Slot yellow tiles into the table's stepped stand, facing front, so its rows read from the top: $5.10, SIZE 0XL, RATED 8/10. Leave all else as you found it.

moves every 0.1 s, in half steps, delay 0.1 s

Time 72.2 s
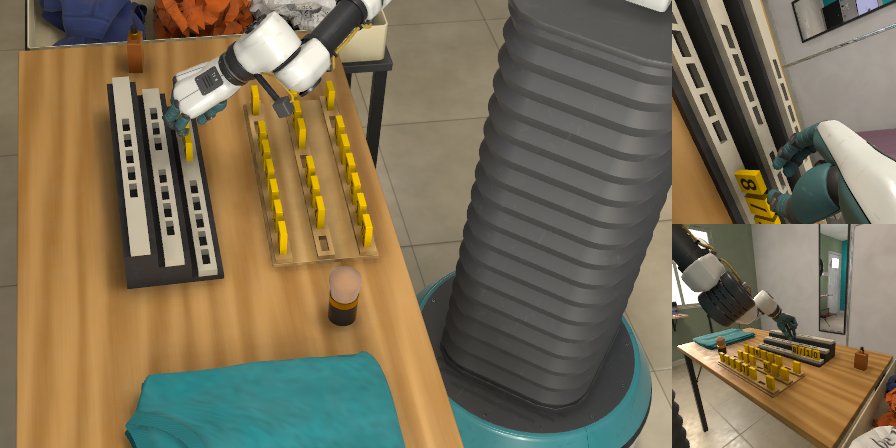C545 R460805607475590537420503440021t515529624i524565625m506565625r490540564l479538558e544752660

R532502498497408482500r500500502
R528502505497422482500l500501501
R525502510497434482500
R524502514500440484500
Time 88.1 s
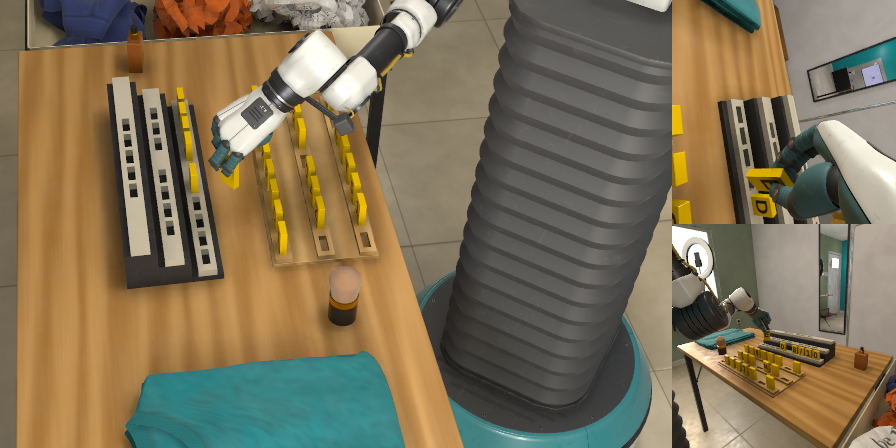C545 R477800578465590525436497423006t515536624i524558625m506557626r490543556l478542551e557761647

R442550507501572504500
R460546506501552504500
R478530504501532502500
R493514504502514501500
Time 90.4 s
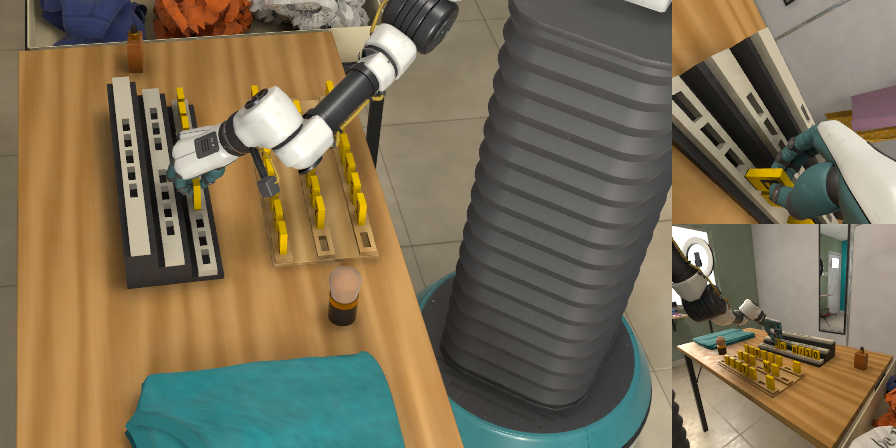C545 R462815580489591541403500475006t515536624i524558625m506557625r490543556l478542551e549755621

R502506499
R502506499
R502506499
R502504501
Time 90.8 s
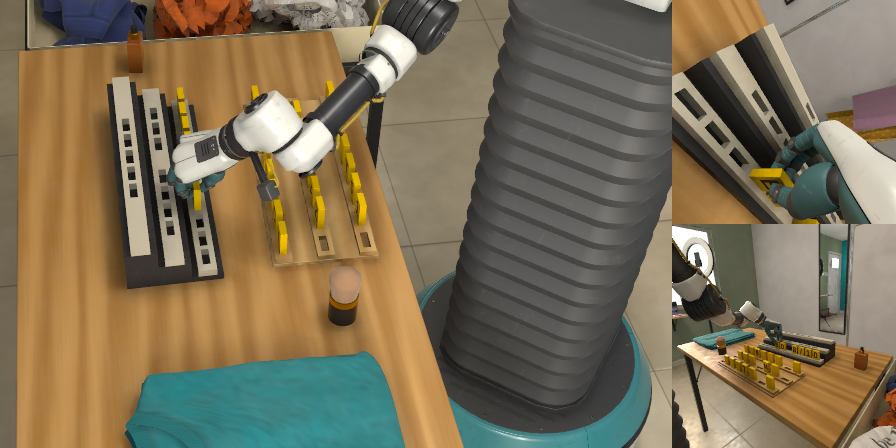C545 R462817580489591541403500475006t515536624i524558625m506557625r490543556l478542551e549755620

hold
R504500501
hold
hold
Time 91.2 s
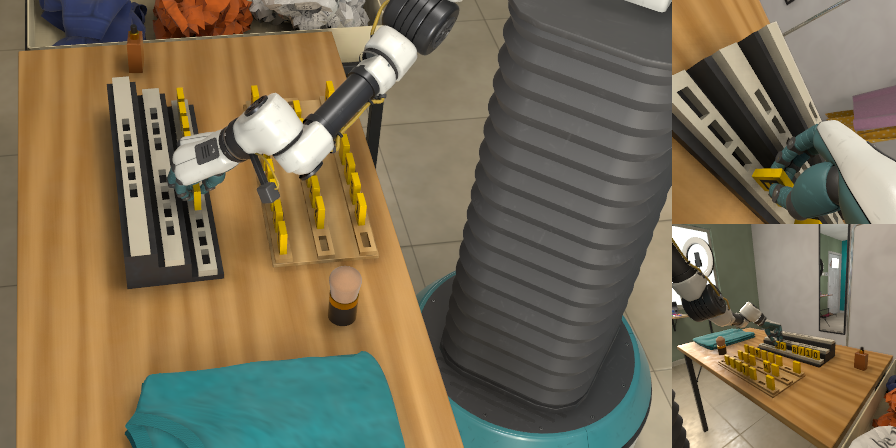C545 R463818580489591541403500475006t515536624i524558625m506557625r490543556l478542551e549755620

hold
Rt501511497m500494497
R502498501t500504499i499498499m500497499
Rt500499500i500501500m500501500
Rt500497500i500503500m500503500
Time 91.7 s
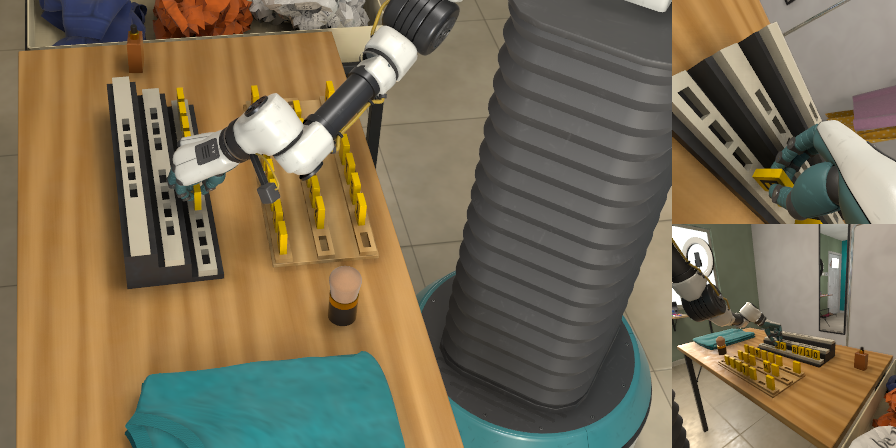C545 R463818580489591541403500475007t515535625i524558625m507557625r490543556l478542551e549755620

Rt500496500i500505500m500505500
R502494499i500504500
R502486499i500502500m500503500r500499502l500499502
R502478499t500497500i500502500m500503500r500497503l500499504
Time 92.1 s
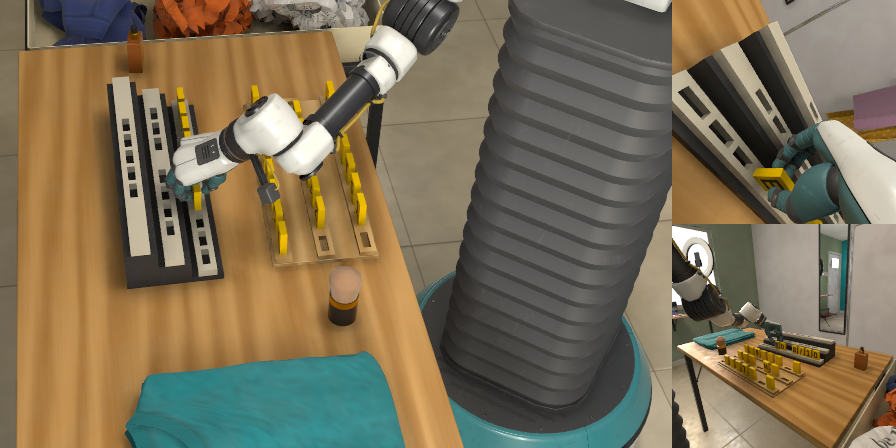C545 R463818580489591541403500475016t515531625i524563625m507562625r490543556l478541551e549755620

R502468501r500498506l500499503
R502458501r500499504l501498503
R509464504500492500500l501498503
R518478508500480500500r500500502l501499503
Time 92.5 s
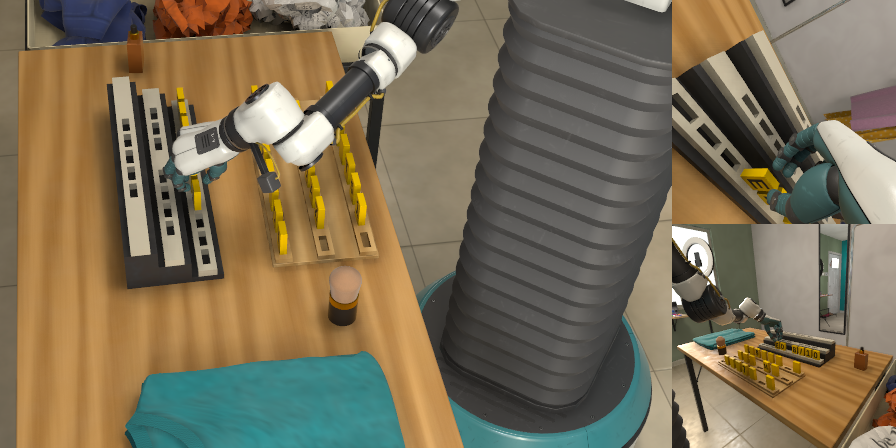C545 R463812580489591541403500474020t515529625i523564625m507564625r490540561l478539556e549755622

R532490512498460499500r500500502
R546492517495442497500r500500502l500500502
R558494524493428496500r500500502
R563494527493418496500r500500502
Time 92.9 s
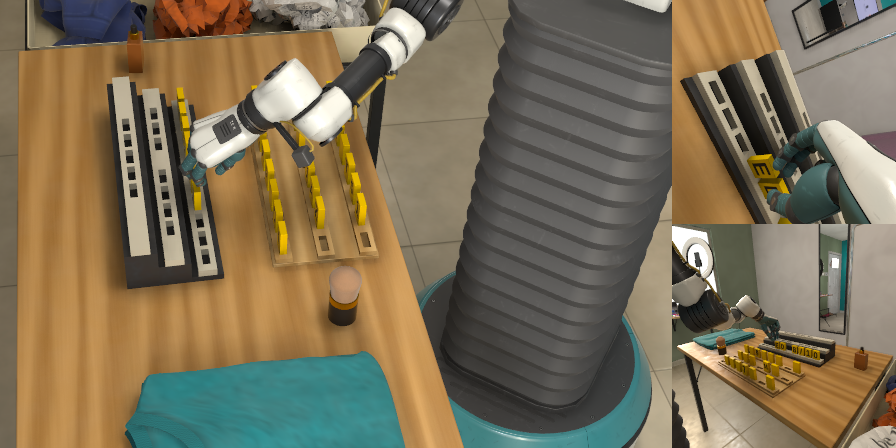C545 R470810583478592533417500444020t515529625i523564625m507564625r490540564l479539558e553760636

R569496528494408493500r500500502
R573496527496402491500
R568494524496410491500
R562494523497418490500
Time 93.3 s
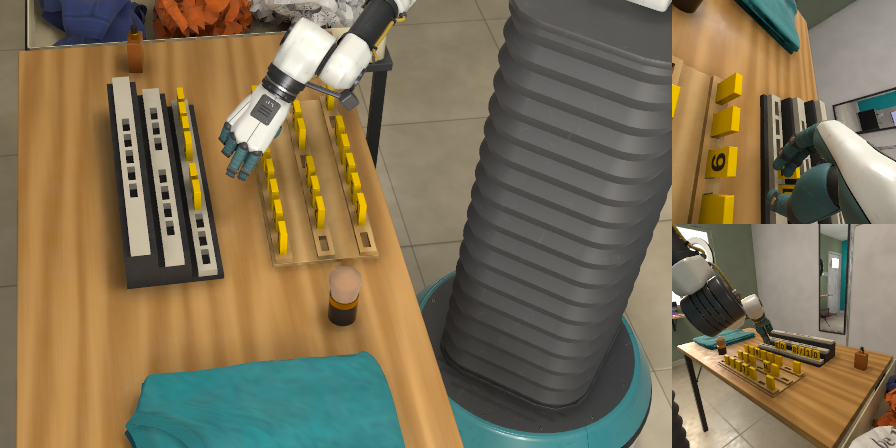C545 R483810588467594512468501405020t515529625i523564625m507564625r490540566l478539559e553755666

R557496522499420490500
R554496519499422490500
R553496519502424491500
R551496520504424491500
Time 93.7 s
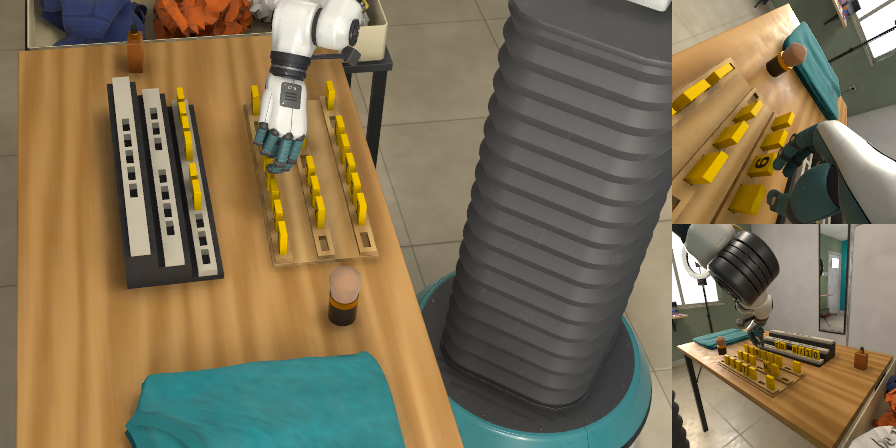C545 R494809592471595495518500402020t515529625i523564625m507564625r490540566l478539559e541739682

R555496521504420491500
R557494520504414491500
R561494521506408492500
R566494522511400493500
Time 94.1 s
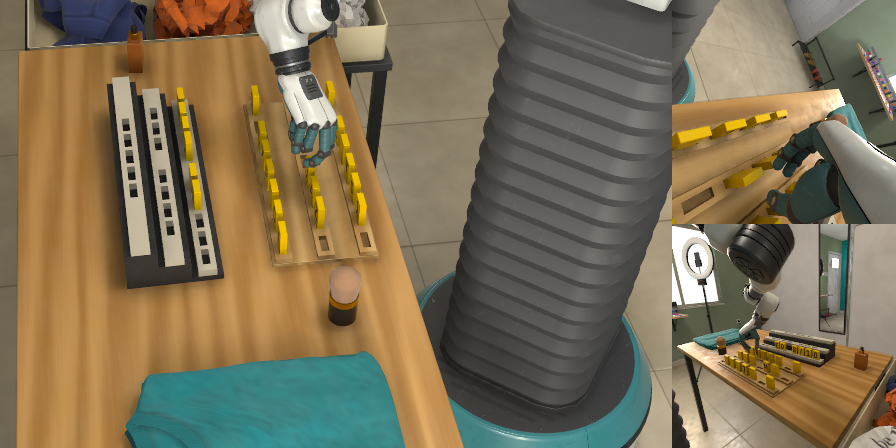C545 R507809597484597483575501434020t515529625i523564625m507564625r490540566l478539559e532730683

R570498523511398495500
R568504522511400495500
R558508518512414497500
R537510509508446500500
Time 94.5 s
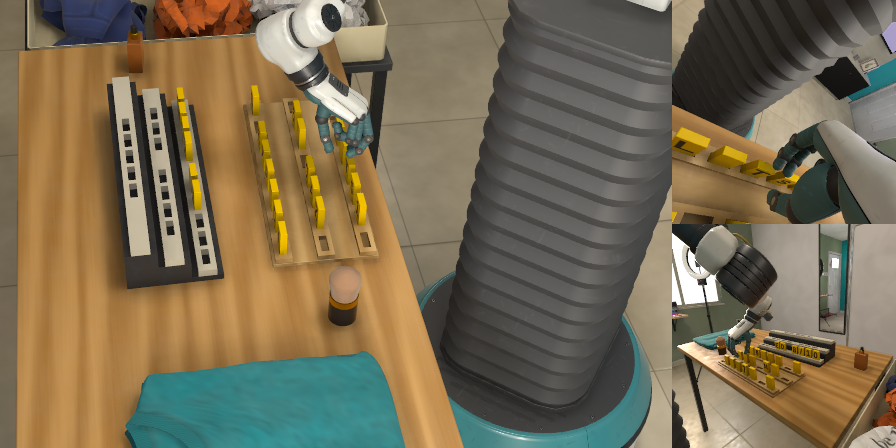C545 R522810602499599483600500499020t515529625i523564625m507564625r490540566l478539559e537742673

R520508505506472500500
R505504503504490499500
hold
hold
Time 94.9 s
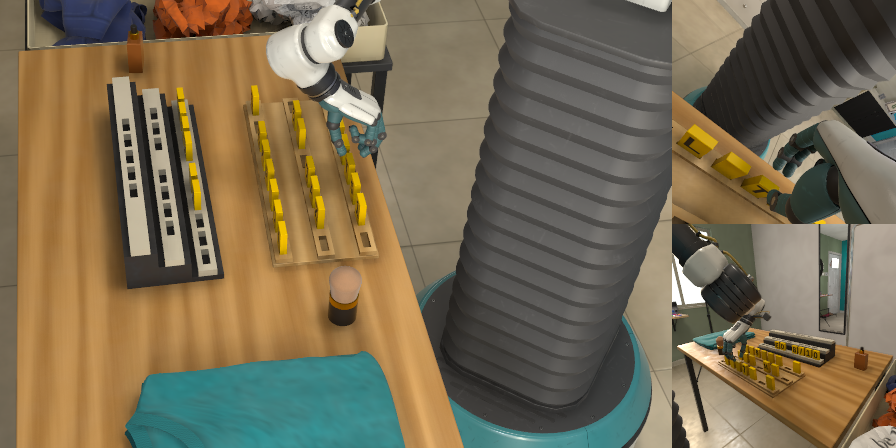C545 R526811603502599486598500518020t515529625i523564625m507564625r490540566l478539559e543749667

hold
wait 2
R501498496
R501498496
hold
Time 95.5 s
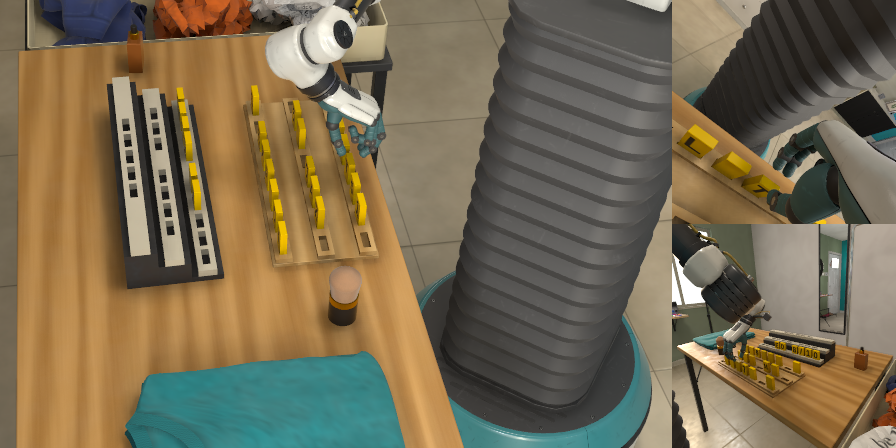C545 R526811603503599486598500518020t515529625i523564625m507564625r490540566l478539559e543750666

hold
R501506496
R501516496t500506500i500496500m500495500
R501524496
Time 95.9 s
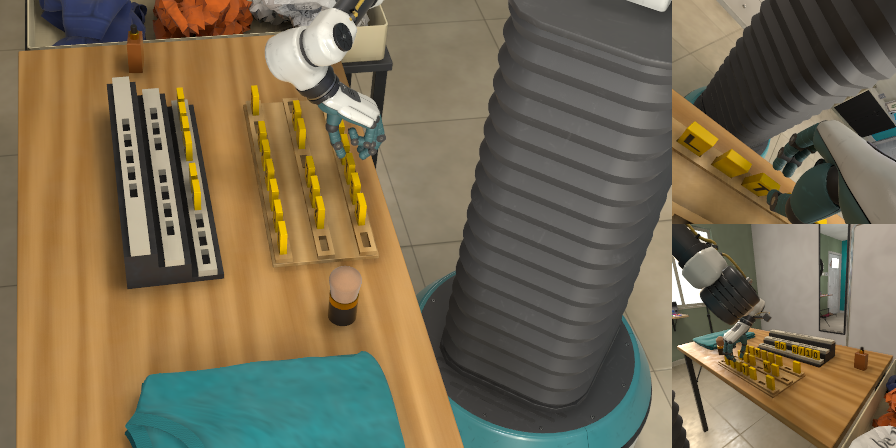C545 R526813603503599486598500518020t515529625i523564625m507564625r490540566l478539559e544750665

R501526498t500506500i500496500m500495500
R502520499t500506500i500496501m500494500
R502512499501500502500t500505500i500496501
Rt500500499i500495500m500499500
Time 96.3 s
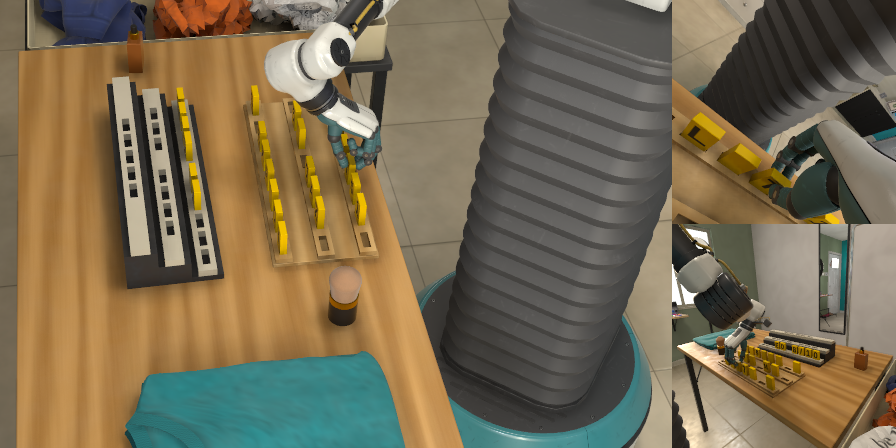C545 R526818602503599486598500518009t515535625i524559626m507558626r490540566l478539559e546753662

Rt500504499i500497499m499497499
Rt501510497i499496498m499496498r500500499
Rt502515496i499495498m499493497r500500497l501501498
R501496498t502517495i499493498m500492497
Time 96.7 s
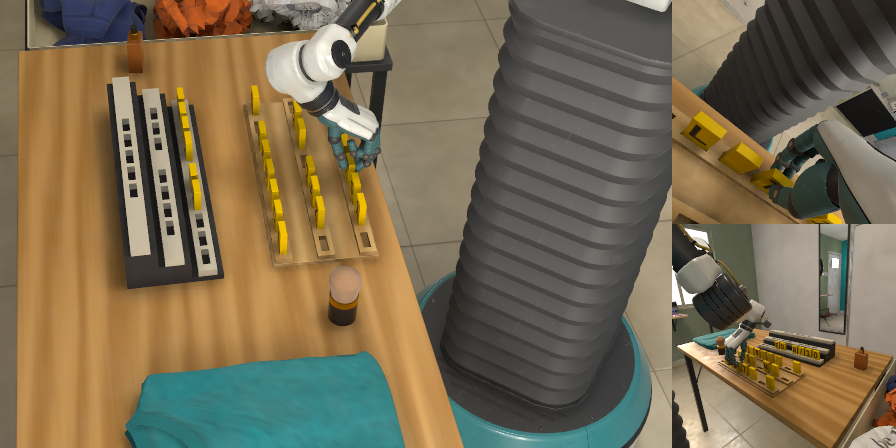C545 R526818602502599486598500518007t515535625i524557626m506557626r490540566l478539559e547753662

R501490498r500500497l501501497
R501478498r500500497
R499448498500502500500i498493497m499492496l500500498
R495420497500510500500r500500497l500500498
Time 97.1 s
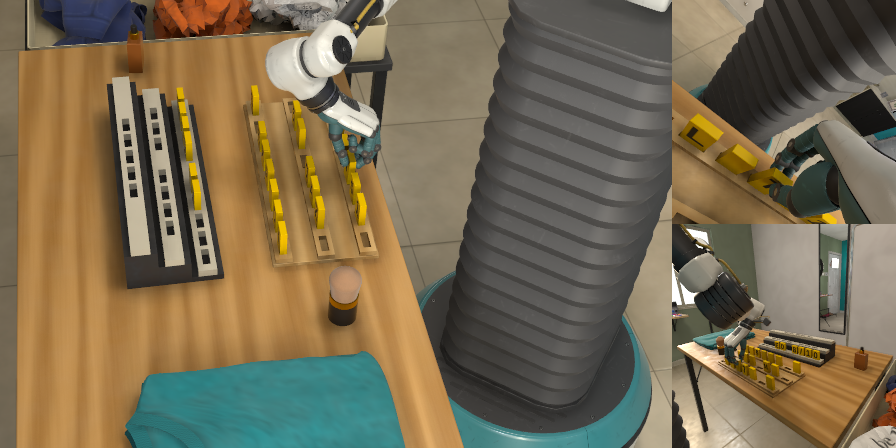C545 R526816602502599486598501518006t515536625i524557626m507557626r490540562l479540556e546753663

R479404491500532500500
R462404481499558498500r500500497l500501498
R447426470499584496500
R434452461499604496500r500501498l500501498
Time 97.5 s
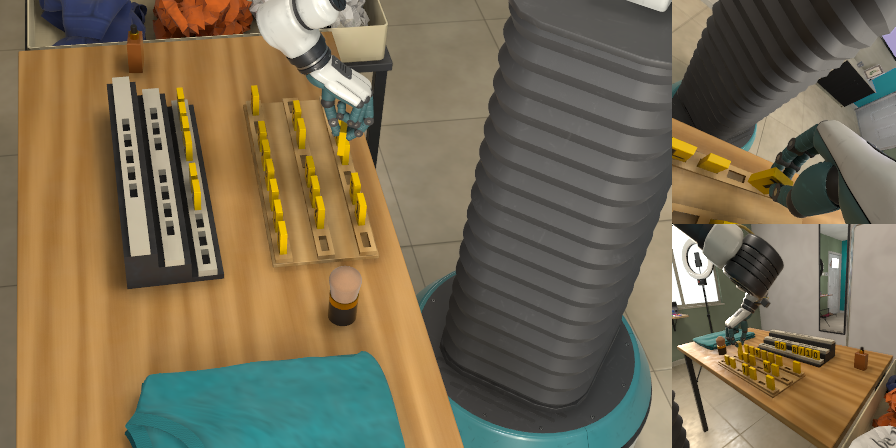C545 R520797600498599487599501488006t515536625i524558626m507557626r490540559l479540553e532737673

R427482459498610499500
R425500457498612501500
R430508460496606501500r499501499l500501499
R435510463496598501500
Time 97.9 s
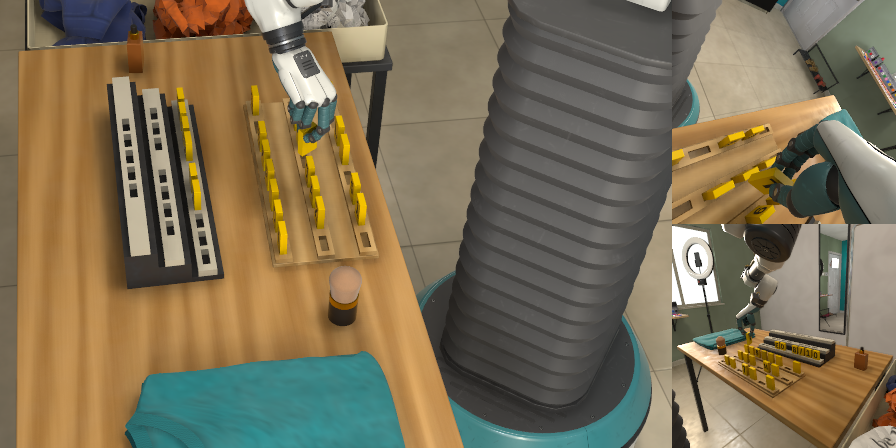C545 R505794592490599492563500422006t515536625i524558626m507557626r490541557l478541552e523719680

R437510465496594501500
R439510464496592501500r500501499
R439510464497592503500
R435510465499594502500
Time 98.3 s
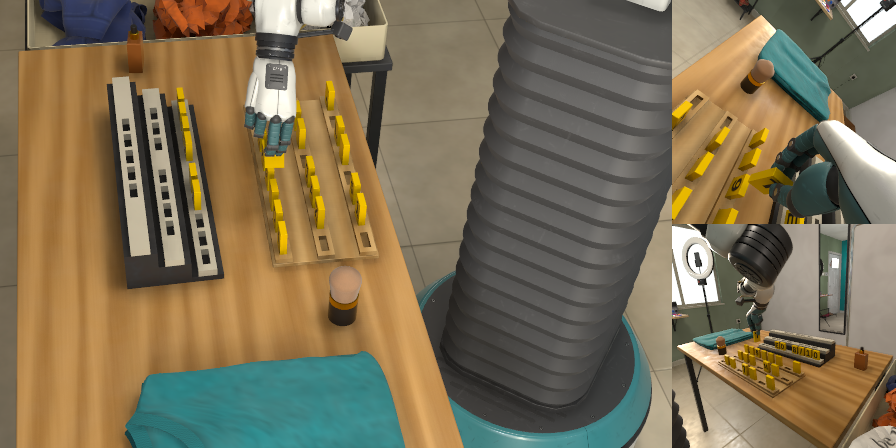C545 R493796586487599497509498400006t515536625i524558626m507557626r490542557l478542551e531731680

R433510464499598502500
R430514462501604502500
R428524463501606502500
R430536462501604502500
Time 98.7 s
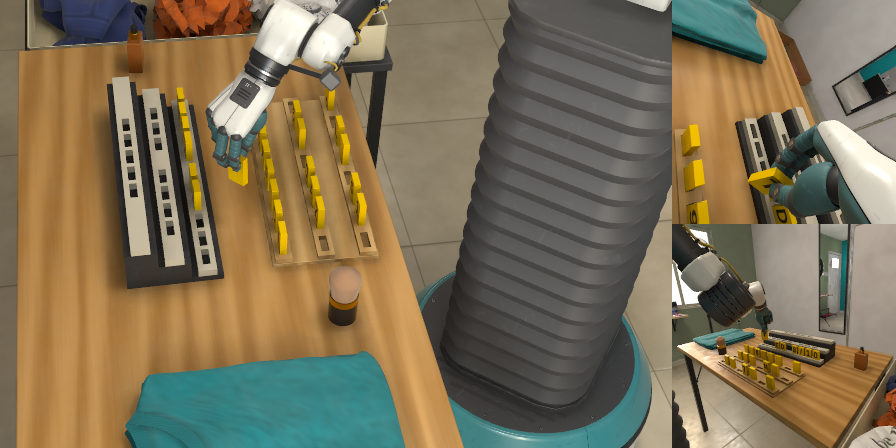C545 R477799578489599506435497424006t515536625i524558626m507557626r490542556l478542551e544752662

R442550466501588504500
R455556470501572504500
R475544482501546504500
R489524490501524502500
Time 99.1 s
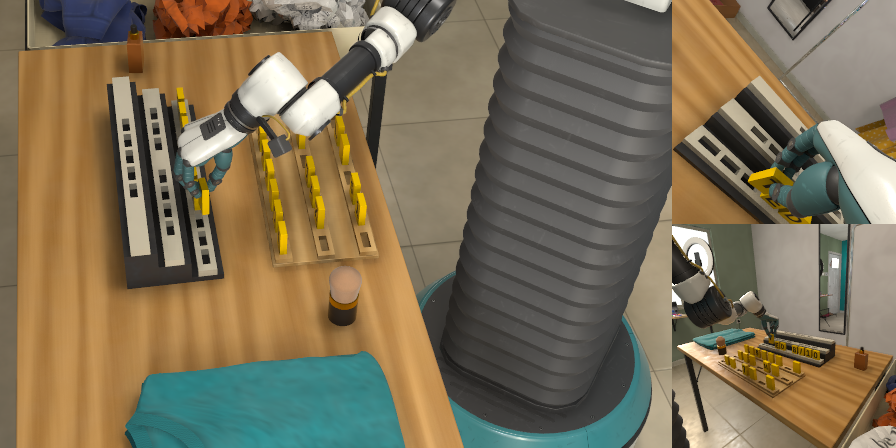C545 R466808572493599511405497468006t515536625i524558626m507557626r490542556l478542551e549757632

R499510498
hold
R504498501502500501500
hold
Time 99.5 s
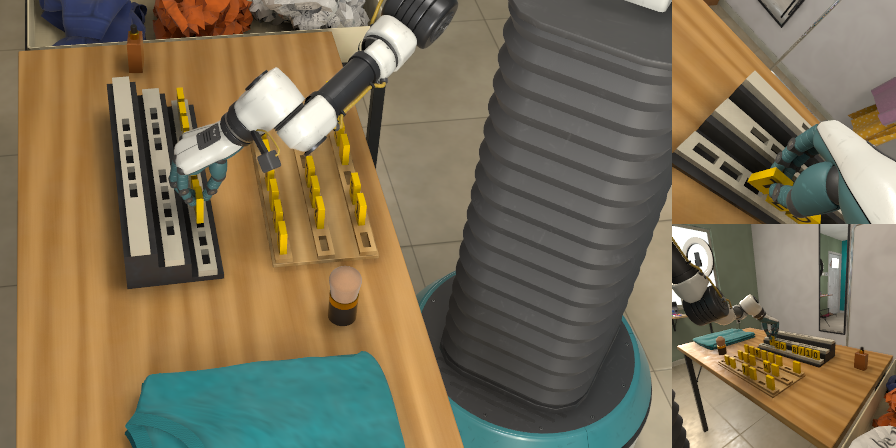C545 R465812571494599512403496478006t515536625i524558626m507557626r490542556l478542551e549757627

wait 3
R502496501
hold
hold
R502496501
R502498501502500499500
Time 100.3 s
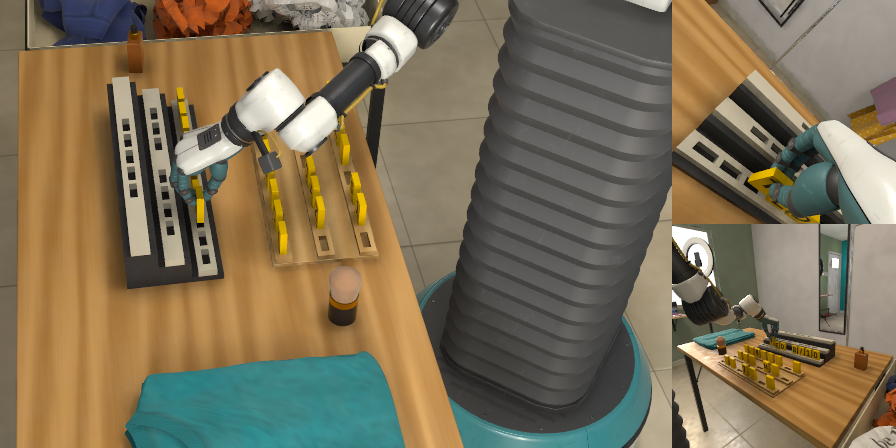C545 R465812571493599513403496478006t515536625i524558626m507557626r490542556l478542551e550757626

R502504501503500497500
R500506500505500497500
R500506500
R502504499
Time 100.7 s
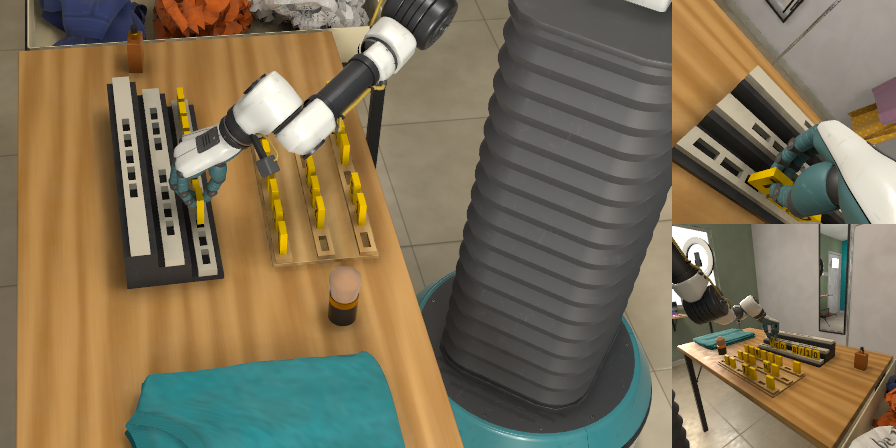C545 R464813571495599515402498478006t515536625i524558626m507557626r490542556l478542551e549756625

R502506501
R502506501t500515495m499492496
R502506501
R502506499
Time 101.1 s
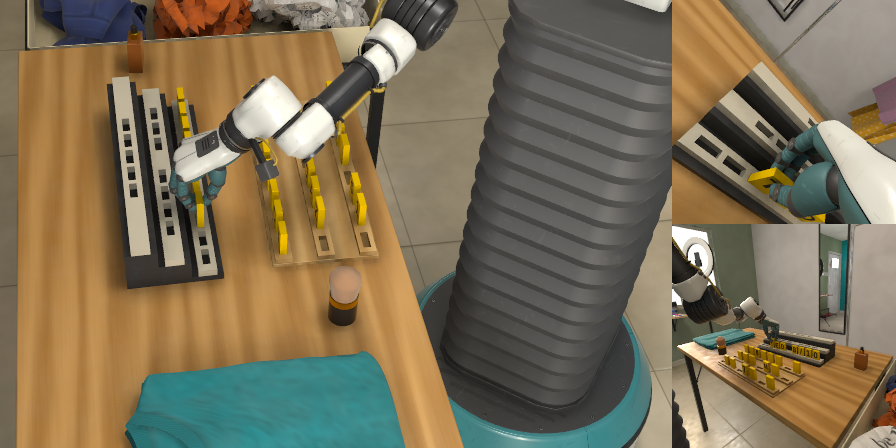C545 R465815571495599515402499478006t514536625i523557626m506557626r490542556l478542551e549756624

R502506499
R502506501
R502502501
hold
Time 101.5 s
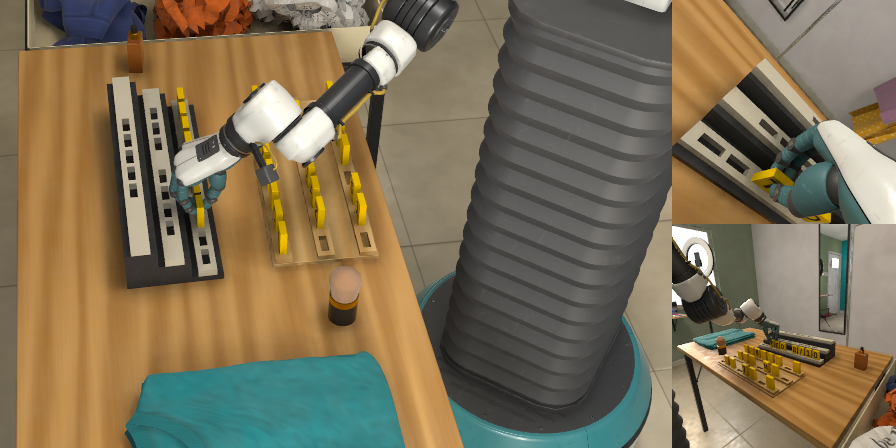C545 R465817571495599515402499478006t514536625i523557626m506557626r490542556l478542551e549756623

hold
Ri499494498
Rt500507498i500497499m500496498
R502498499t500499500i500501500m500501500
Rt500497500i500502500m500502500
Rt500496500i500504500m500504500
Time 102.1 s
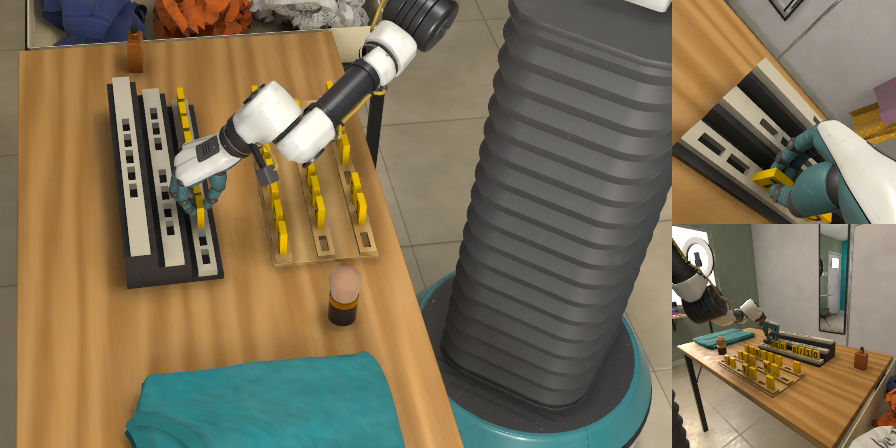C545 R465817571495599515402499478008t514535625i524558626m506558626r490542556l478542551e549756623

Rt500494500i500506500m500506500r500499502l500499502
R502492501t501496500i500504500m500504500r500499504l501498503
R502488501i500501500r500497505l501498506
R502480501t501499499i500501500m500502499r500499506l500500504
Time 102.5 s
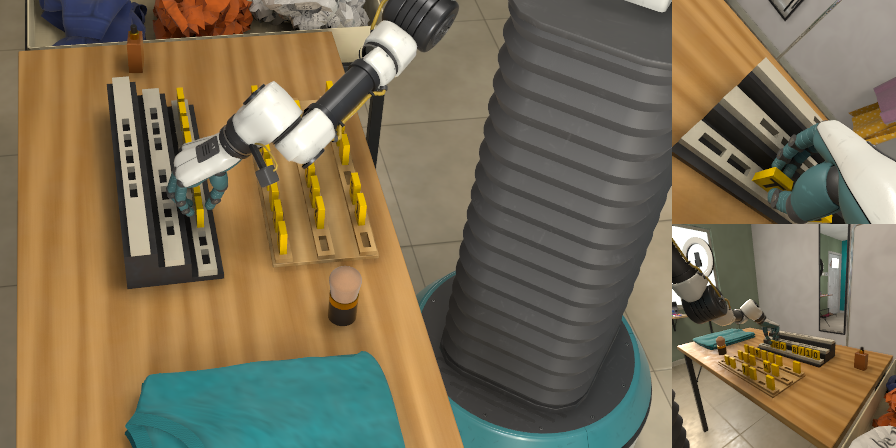C545 R465817571495599515402499478019t514530625i524564626m506563626r490542558l478541553e549756623

R502468499m500501499l500500503
R504458501502496499500r500501503l500500502
R511464503502484501500r500500502
R520478507502470501500r500500502l500500501
